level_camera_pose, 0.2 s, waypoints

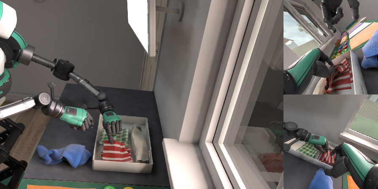R -158 641 946, 20 92 35, 97 -23 5, 32, tips 15 15 124, 15 79 126, 6 43 74, -9 41 66, -21 39 59. L -38 728 988, 27 81 -53, -24 58 78, 0, tips 16 -38 124, 17 -53 125, 6 -45 62, -10 -43 56, -22 -42 51. Base. Camera 808, 6 44 90, 99 -13 0
R461660486520592535597477505032t500500500i500500500m500500500r500500500l500500500 L490682497527581447476558578000t500500500i500500500m500500500r500500500l500500500 B500500500

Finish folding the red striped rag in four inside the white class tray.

Lt502485494i502514493l501501501
